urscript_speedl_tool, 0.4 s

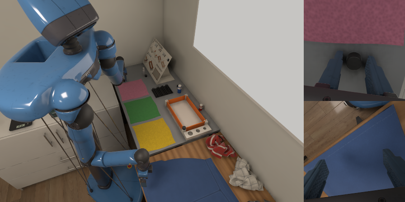R -80 1049 459, 0 100 0, 7 0 100, 94. L -324 1116 1449, 0 100 0, -98 0 -17, 40. Base. Camera 1133, -3 70 71, 100 4 0

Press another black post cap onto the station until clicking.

speedl(in_tool([0.000, 0.000, 0.000, 0.00, 0.00, 0.00]), a=5) # right
rq_move(0) # right
speedl(in_tool([0.000, 0.000, 0.000, 0.00, 0.00, 0.00]), a=5) # left
rq_move(247) # left
set_base([0.000, 0.000, 0.000])
